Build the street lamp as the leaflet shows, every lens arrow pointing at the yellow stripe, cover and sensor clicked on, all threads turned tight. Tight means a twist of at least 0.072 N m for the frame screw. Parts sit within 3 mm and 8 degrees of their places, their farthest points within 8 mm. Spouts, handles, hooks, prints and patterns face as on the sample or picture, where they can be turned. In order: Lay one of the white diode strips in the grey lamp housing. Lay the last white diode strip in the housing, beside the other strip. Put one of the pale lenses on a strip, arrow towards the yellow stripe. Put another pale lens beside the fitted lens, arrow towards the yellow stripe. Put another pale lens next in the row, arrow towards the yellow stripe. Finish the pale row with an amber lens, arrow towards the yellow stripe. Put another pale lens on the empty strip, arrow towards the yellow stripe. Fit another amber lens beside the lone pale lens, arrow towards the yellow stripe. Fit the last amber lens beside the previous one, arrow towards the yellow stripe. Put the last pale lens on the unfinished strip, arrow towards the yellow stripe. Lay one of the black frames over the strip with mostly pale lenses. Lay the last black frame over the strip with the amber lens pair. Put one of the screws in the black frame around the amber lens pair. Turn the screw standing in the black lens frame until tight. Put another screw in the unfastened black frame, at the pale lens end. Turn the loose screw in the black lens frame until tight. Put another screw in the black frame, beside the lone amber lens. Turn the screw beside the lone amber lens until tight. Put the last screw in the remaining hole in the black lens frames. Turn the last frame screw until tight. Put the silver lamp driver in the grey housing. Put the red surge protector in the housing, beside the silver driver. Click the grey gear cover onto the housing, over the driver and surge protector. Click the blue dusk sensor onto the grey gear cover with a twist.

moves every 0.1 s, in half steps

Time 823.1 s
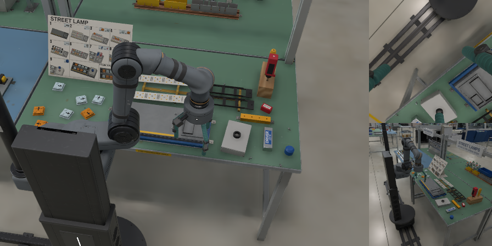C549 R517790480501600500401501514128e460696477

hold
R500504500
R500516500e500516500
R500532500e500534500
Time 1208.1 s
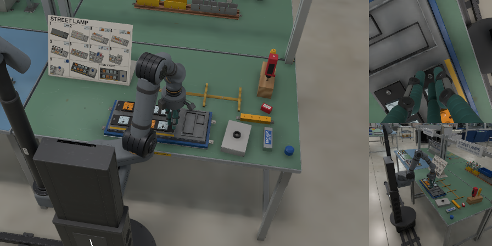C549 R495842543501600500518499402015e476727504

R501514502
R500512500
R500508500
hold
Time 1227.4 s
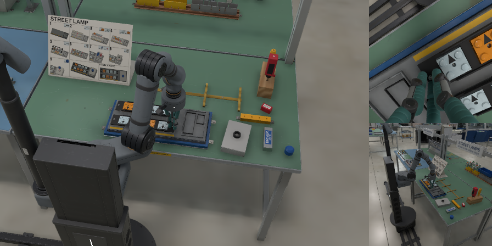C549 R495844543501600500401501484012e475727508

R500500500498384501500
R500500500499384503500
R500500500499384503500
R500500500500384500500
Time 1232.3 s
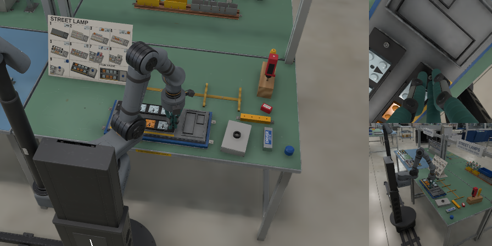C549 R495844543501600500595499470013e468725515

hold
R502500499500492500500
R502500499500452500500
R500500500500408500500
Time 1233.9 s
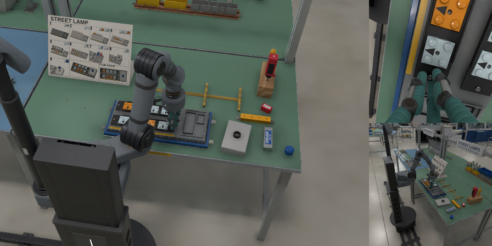C549 R495844543501600500417501556013e474727509

R500500500499384503500
R502500499499384503500
R500500500500384500500
R500500500500384500500
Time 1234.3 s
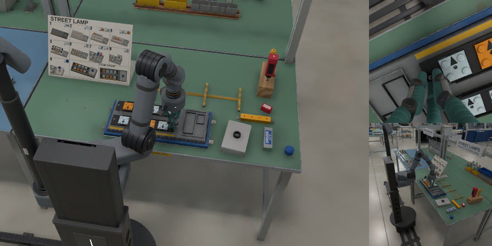C549 R495844543501600500404501472013e475727508

R499500498498386501500
R500500500499386503500
R500500500499384503500
R500500500500384500500
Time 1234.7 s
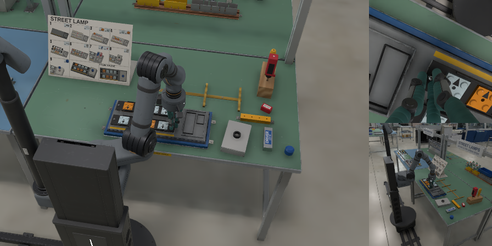C549 R495845543501600500459500409013e476728507

R500500500500384500500
R500498500498384501500
R500500500498384501500
R502500499501392502500
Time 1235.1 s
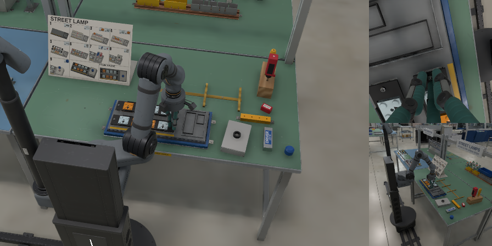C549 R495844543501600500543499410013e477728506

R500500500501432502500
R500500500500476500500
hold
hold
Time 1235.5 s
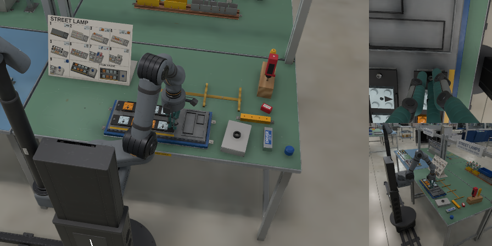C549 R495844543501600500560500420013e477728505

R500500500500500500487
hold
hold
hold
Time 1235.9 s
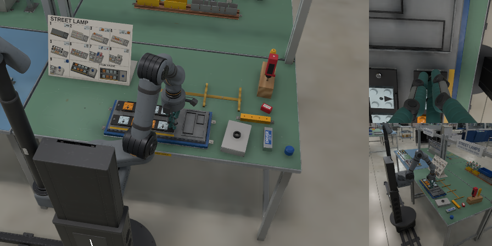C549 R495844543501600500560500420008e477728505

hold
hold
R502500499500508500500
R502500499500550500500
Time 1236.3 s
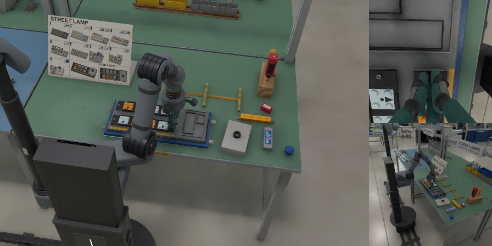C549 R495844543501600500554500416007e477728506

R502500499500592500500
R502500499501612497500e499500498
R502500499501616497500
R502500499502614499500
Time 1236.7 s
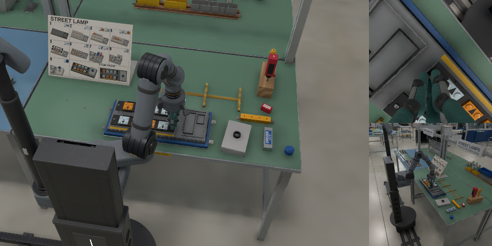C549 R495844543501600501475501403007e477728506

R502500499500616500500
R502500499500616500500
R502500499500616500500
R502500499502616499500
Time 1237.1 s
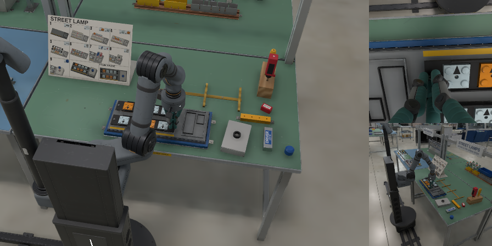C549 R495845543501600500410501457007e476728507

R502500499502616499500
R502500499500616500500
R502500499499616498500
R500500500499616498500
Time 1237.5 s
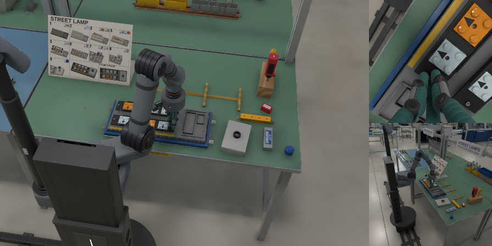C549 R495845543501600500409501541007e475727509

R500500500501616497500
R500500500502616499500
R500500500502616499500
R500500500500616500500
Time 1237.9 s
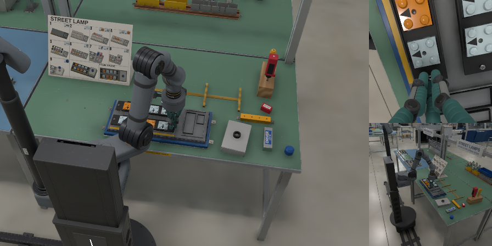C549 R495845543501600500473500596007e473726510

R500500500499614498500e495500504
R500500500499614498500
R500500500502616499500
R500500500502616499500
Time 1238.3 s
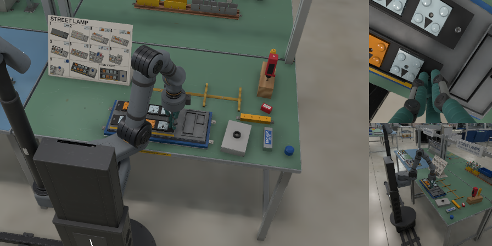C549 R495845543500600500556499583007e472726512

R500500500499614498500
R500500500499616498500
R500500500499616498500
R500500500500614500500
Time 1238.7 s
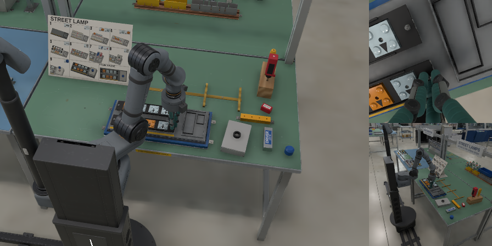C549 R495845543501600500599499510007e469726514

R498500501500606500510
R498500501499568498505
hold
R500500500500502500500
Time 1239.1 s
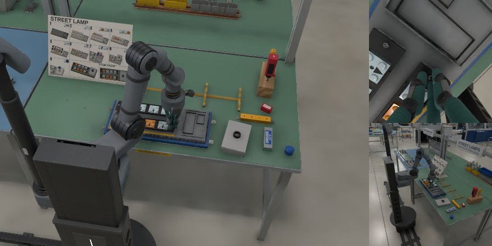C549 R495845543501600500595499470012e467726516

R503500501500492500500
R503500501500452500500
R500500500500408500500
R499500498500388500500
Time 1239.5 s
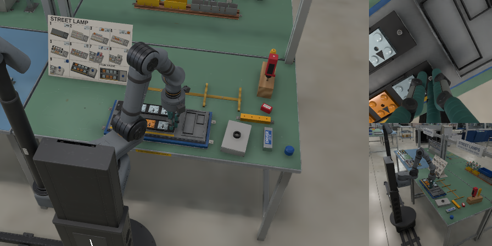C549 R495845543501600500599499515012e468726515

R500500500501384502500
R500500500499384503500e519502486
R502500499498384501500
R501500497501386502500
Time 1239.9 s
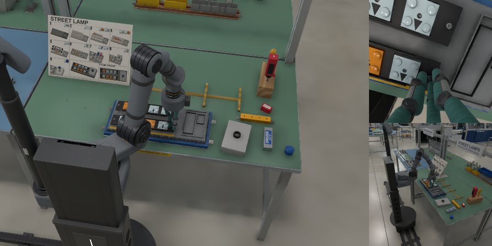C549 R495845543501600500551500586012e471726512

R500500500501386502500
R500500500501384502500
R500500500498384501500
R500500500498386501500
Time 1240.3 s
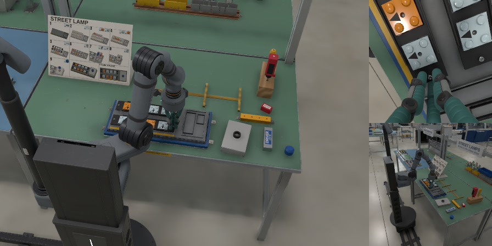C549 R495845543501600500468501595012e473726511

R500500500501386502500
R500500500501384502500
R500498500501384502500
R500498500498384501500
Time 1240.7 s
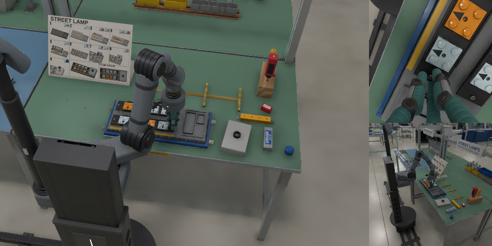C549 R495844543501600500407501536012e474727509

R500500500498384501500
R500502500499384503500
R502500499499386503500
R502500499500386500500
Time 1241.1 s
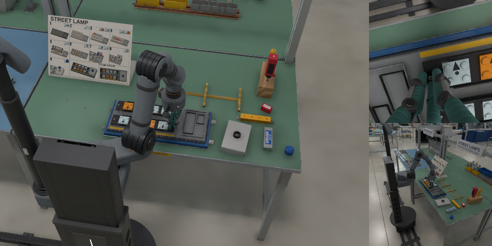C549 R495844543501600500412501453012e476727508

R500500500500384500500
R500500500498384501500
R501500502499384503500
R500500500499384503500
